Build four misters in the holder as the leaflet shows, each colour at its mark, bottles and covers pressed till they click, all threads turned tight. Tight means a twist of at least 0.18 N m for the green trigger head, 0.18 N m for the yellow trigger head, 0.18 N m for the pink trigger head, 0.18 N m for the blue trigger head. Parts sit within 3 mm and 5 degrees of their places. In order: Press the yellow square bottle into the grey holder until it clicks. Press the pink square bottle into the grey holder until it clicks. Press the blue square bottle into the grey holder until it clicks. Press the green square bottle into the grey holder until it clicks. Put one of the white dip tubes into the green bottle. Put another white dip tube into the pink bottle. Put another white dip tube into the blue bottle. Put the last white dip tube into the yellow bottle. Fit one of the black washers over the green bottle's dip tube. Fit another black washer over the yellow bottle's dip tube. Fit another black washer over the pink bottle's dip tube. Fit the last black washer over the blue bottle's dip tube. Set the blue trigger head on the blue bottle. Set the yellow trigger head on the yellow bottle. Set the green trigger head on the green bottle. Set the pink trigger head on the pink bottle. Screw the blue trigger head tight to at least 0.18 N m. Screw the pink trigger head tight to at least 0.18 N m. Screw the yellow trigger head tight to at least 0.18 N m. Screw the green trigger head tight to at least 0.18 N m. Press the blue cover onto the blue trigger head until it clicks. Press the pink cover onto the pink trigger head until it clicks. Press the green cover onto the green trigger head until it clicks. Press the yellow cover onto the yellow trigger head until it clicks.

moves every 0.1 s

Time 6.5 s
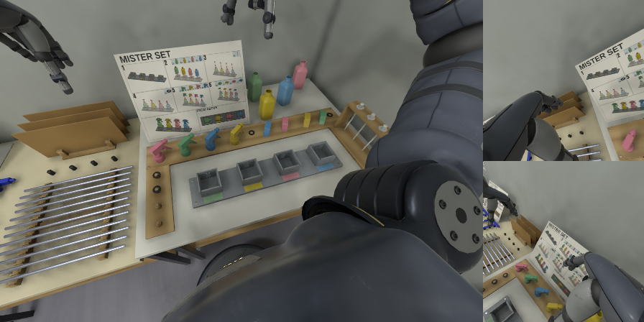C556 R502529349469590468433503574096t515488623i523606624m506606625r490540567l479539560e596532328 L409546335500600500552500415096t515512623i521394624m504394625r487393622l472396602e383531251 E469556

R477490484482495520500e499512503
R477487484480495521500e500515503
R478485483478496521500e499514503
R479483483475497521500e499516503
R480481485472498521500e500517502
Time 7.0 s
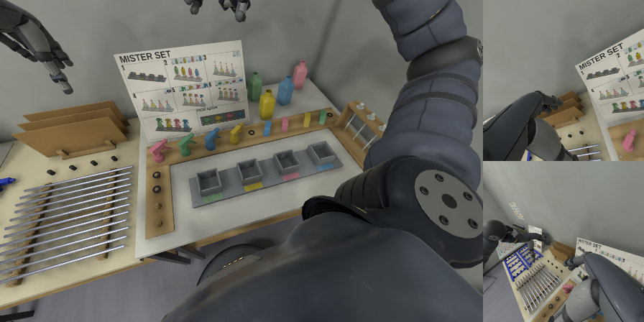C556 R489520339445552435426506567096t515488623i523606624m506606625r490540567l479539560e595540330 L409546335500600500552500415096t515512623i521394624m504394625r487393622l472396602e383532251 E469556

R483479488469500521500e501518501
R487477493466501521500e501520501
R491476500464502520500e501520499 Le500500500
R495477509462503519500e502519498
R499478518459504518500e503521497
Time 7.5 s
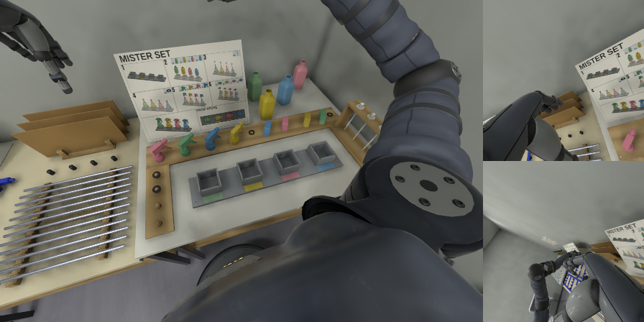C556 R483504339435480427424521561096t515488623i523606624m506606625r490540567l479539560e595549330 L408546335500600500552500415096t515512623i521394624m504394625r487393622l472396602e383531251 E469556

R504480529454505518500
R509481542447506518500
R515482553440506518500
R519486557439504518500e503510496
R521492555442502518500e500508498
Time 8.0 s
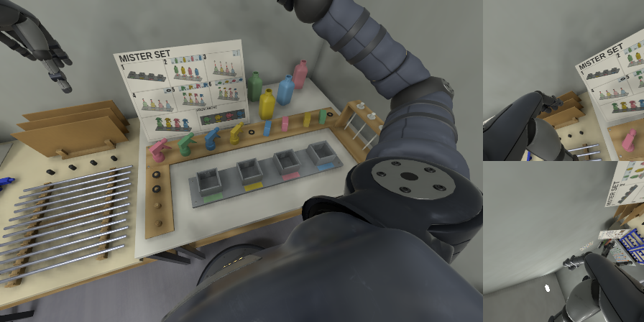C556 R491492367450413496417546531096t515488623i523606624m506606625r490540567l479539560e598557327 L409546335500600500552500415096t515512623i521394624m504394625r487393622l472396602e383531251 E469556

R521498552445500520500
R522503548448499522500
R523511543449499523500
R524517539451499524500e502500498
R523523534453499525500e502499498
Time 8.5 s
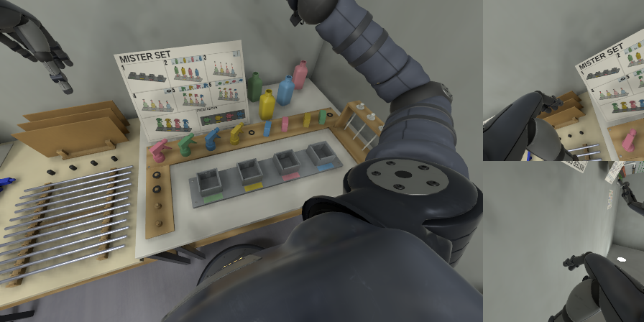C556 R505499395485436575402517494096t515488623i523606624m506606625r490540567l479539560e599559326 L409546335500600500552500415096t515512623i521394624m504394625r487393622l472396602e383532251 E469556

R522527530455500527500e501500499
R520531524456502527500e501501499
R518533519458503527500e501501499
R517534513461504528500e501500499
R516534508463506527500e501501499
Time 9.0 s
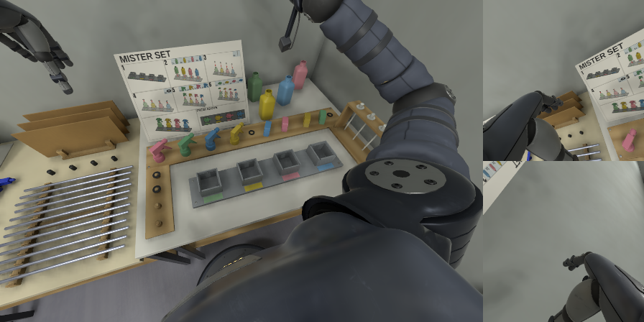C556 R516519407505507600407463507096t515488623i523606624m506606625r490540567l479539560e600559325 L408546335500600500552500415096t515512623i521394624m504394625r487393622l472396602e383531251 E469556

R514533504465507526500e501501499
R512532501467508525500e500500500
R511530498470509523500e500500500
R510527495473510522500e501500499
R509525494475510520500e501500499
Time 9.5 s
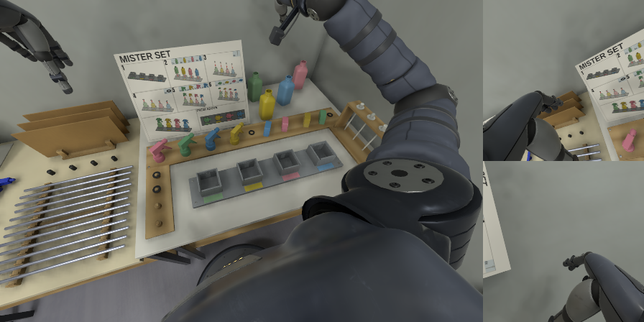C556 R522538405503562579434442548096t515488623i523606624m506606625r490540567l479539560e600559325 L409546335500600500552500415096t515512623i521394624m504394625r487393622l472396602e383532251 E469556

R508522492477510518500
R507521492479510516500
R506518492481510514500
R505515492484510512500e499498501
R505513492486509510500
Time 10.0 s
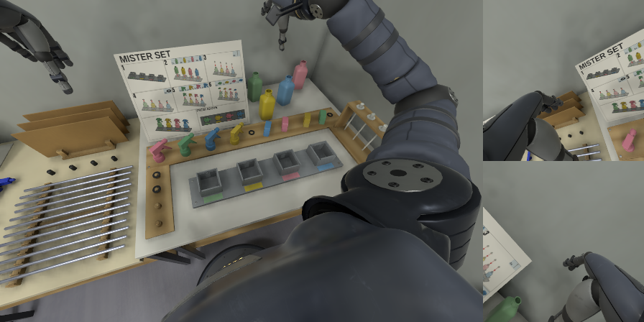C556 R525549400494585552462450578096t515488623i523606624m506606625r490540567l479539560e601559324 L408546335500600500552500415096t515512623i521394624m504394625r487393622l472396602e383531251 E469556

R505511492488508508500
R504509494491506507500
R502507495493505505500
R501505496494504504500
R501502497
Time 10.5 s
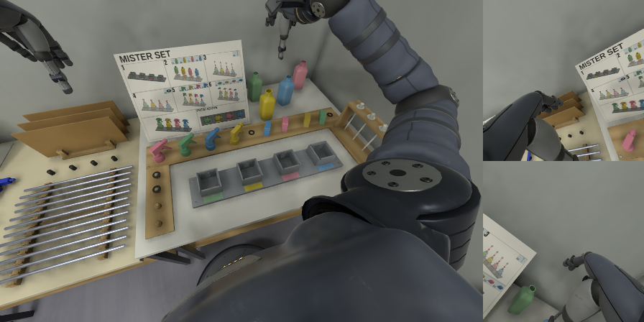C556 R527554397489591540475459588096t515488623i523606624m506606625r490540567l479539560e601559324 L408546335500600500552500415096t515512623i521394624m504394625r487393622l472396602e383531251 E469556

R501501499499501501500
hold
hold
R500501500t500501500i500498501m500499500
R500510500t500505501i500495501m500495500
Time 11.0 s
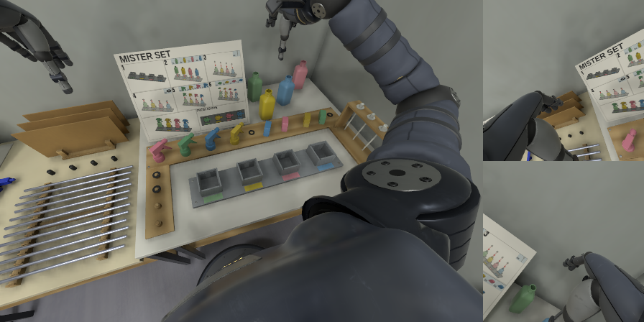C556 R527554397489591539476459588096t515488623i523605625m506606625r490540567l479539560e601559324 L409546335500600500552500415096t515512623i521394624m504394625r487393622l472396602e383531251 E469556

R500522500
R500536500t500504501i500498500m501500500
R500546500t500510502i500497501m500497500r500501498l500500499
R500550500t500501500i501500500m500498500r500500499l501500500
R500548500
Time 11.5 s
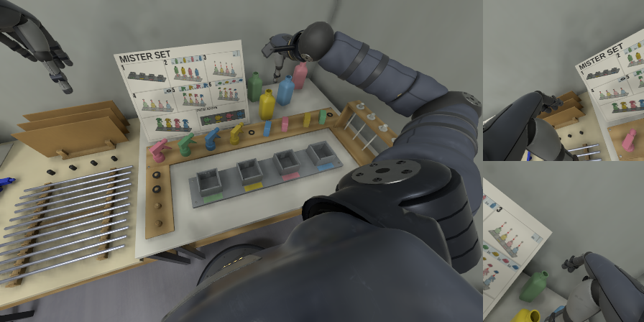C556 R527577397489591539476459588089t515497625i524600626m506601625r490540565l479539559e607559318 L409546335500600500552500415096t515512623i521394624m504394625r487393622l472396602e383531251 E469556

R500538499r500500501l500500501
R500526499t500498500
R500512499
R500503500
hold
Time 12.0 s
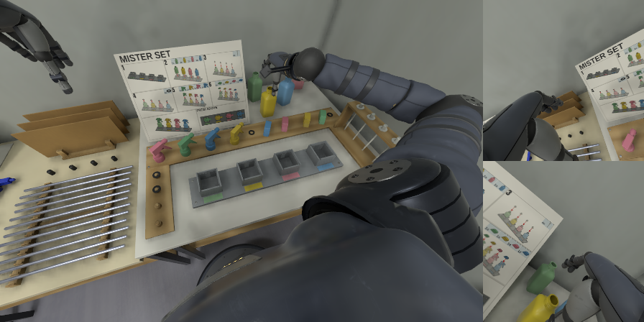C556 R527586397489591540476459588092t515493625i524601625m506600625r490540566l478539560e609560316 L408546335500600500552500415096t515512623i521394624m504394625r487393622l472396602e383531251 E469556

hold
hold
hold
R503500508496500499500
R507500517493500498500
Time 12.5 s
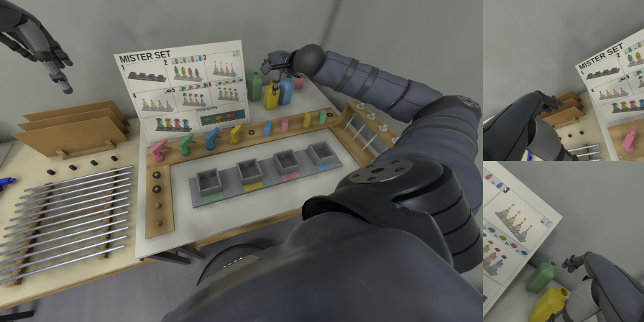C556 R528586399490593536475463589092t515494625i524601625m506600625r490540566l478539560e608561317 L408546335500600500552500415096t515512623i521394624m504394625r487393622l472396602e383532251 E469556

R510501527490500497500
R512502532488500496500
R510505526490499497500
R506508516494499498500
R503505507497500499500
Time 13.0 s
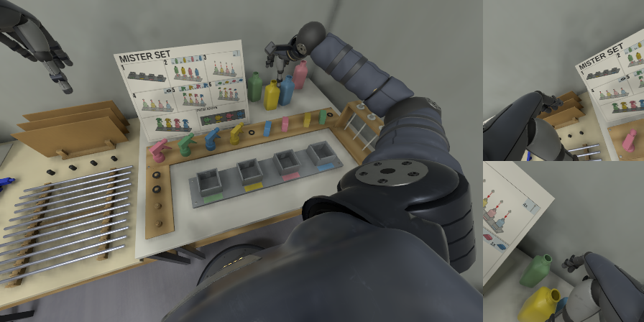C556 R533589411494598520473479594092t515494625i524601625m506600625r490540566l478539560e599567324 L409546335500600500552500415096t515512623i521394624m504394625r487393622l472396602e383531251 E469556

hold
hold
hold
R502500504
R504500508
R503500506
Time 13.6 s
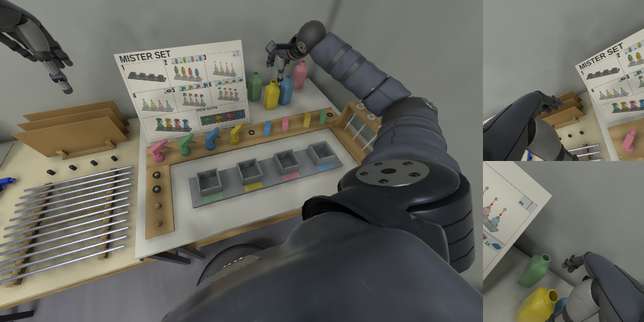C556 R534589413494598520473480594092t515494625i524601625m506600625r490540566l478539560e598567325 L408546335500600500552500415096t515512623i521394624m504394625r487393622l472396602e383531251 E469556

hold
hold
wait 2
R500510500t500503500i500496500m500496500
R500522500500501500500t500504500i500495500m500495500e503502497
R500531500t500504500i500495500m500495500
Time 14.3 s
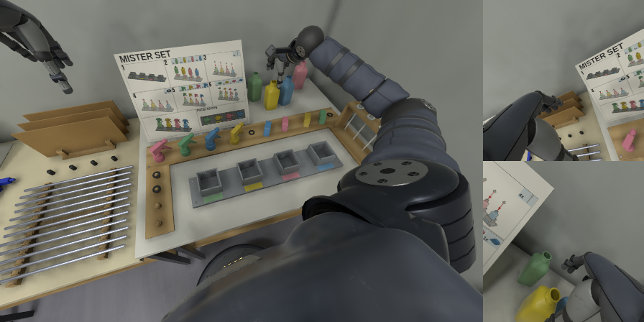C556 R534593413495598520474480594086t515496625i524597625m506597625r490540566l478539560e598568324 L408546335500600500552500415096t515512623i521394624m504394625r487393622l472396602e383531251 E469556

R500533500t500504500i500495500m500495500
R500530499t500504500i500495500m500495500
R500523499i500495500m500495500
R500513499t500503500i500495500m500495500
Rt500503500i500495500m500495500
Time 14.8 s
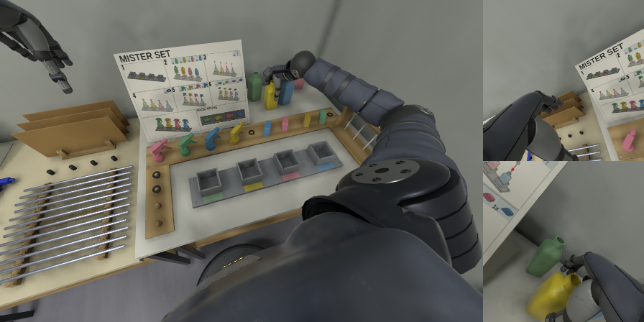C556 R534607413495598520474480594073t515502625i524589625m506590625r490540566l478539560e599571322 L409546335500600500552500415096t515512623i521394624m504394625r487393622l472396602e383531251 E469556

R500500500t500503500i500495500m500495500
Rt500503500i500495500m500495500
Rt500503500i500495500m500495500
Rt500503500i500495500m500495500
Rt500503500i500495500m500495500
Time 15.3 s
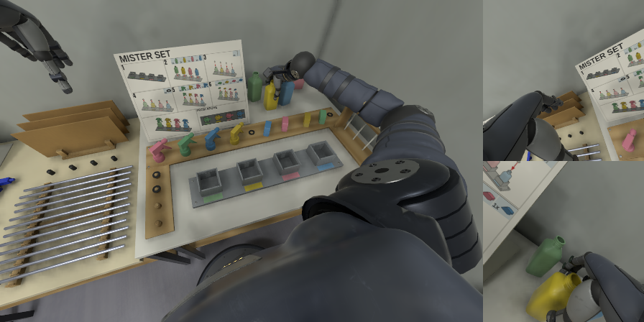C556 R534607413495598520474479594061t515506625i524581625m506582625r490540566l478539560e599571322 L409546335500600500552500415096t515512623i521394624m504394625r487393622l472396602e383531251 E469556

Rt500503500i500495500m500495500
Rt500504500i500495500m500495500
Rt500504500i500495500m500495500
Rt500499500i500499500m501500500
Rt500512499i499495499m500495498r500500498l501500499
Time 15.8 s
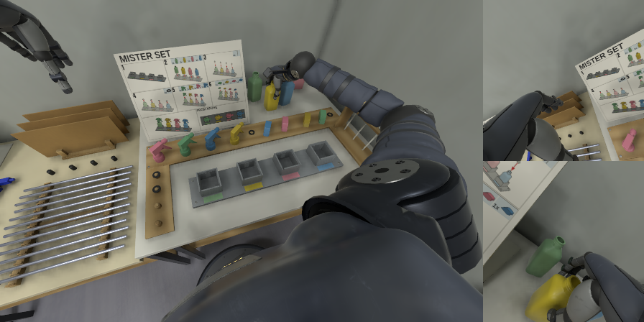C556 R534607413495598520474479594053t515508625i524576626m506577625r490540566l478539560e599571322 L409546335500600500552500415096t515512623i521394624m504394625r487393622l472396602e383531251 E469556

Rt501525497i499490498m500490497r500500497l501500497
Rt502533494i498485497m499486496
Rr500500497l501500497
Rt503533493i498482496m499483495r500500497l501500497
R500498500r500500497
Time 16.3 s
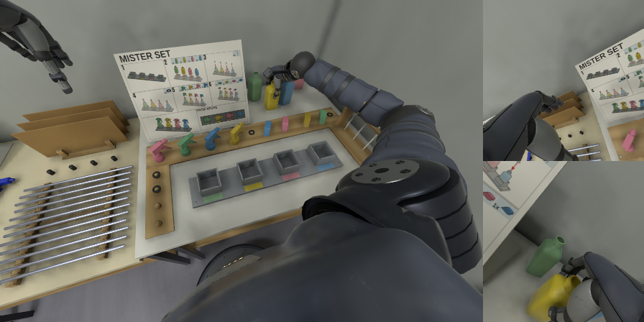C556 R534607413495598520474480594047t515512625i523574625m506574625r490540562l479539555e599571322 L408546335500600500552500415096t515512623i521394624m504394625r487393622l472396602e383531251 E469556

R500489500r500500497l500500498
R499478497500499500500m500485496r500500497l500500498
R496469486500494500500
R493468474500488500500t502533492r500501498l500501498
R491476466500484500500
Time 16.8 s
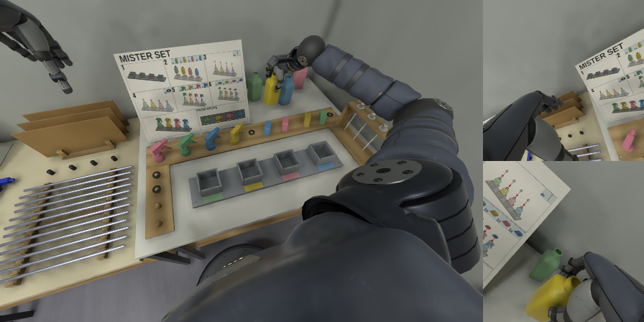C556 R532594405492598519463479591046t516512625i523573625m506573625r490540558l479540552e603566321 L408546335500600500552500415096t515512623i521394624m504394625r487393622l472396602e383531251 E469556

R489487462500482500500
R488494460500481500500r500501499l500501499
R488496460499481501500
R488496460499481501500
R488496460499481500500t501533492r499501499l500501499
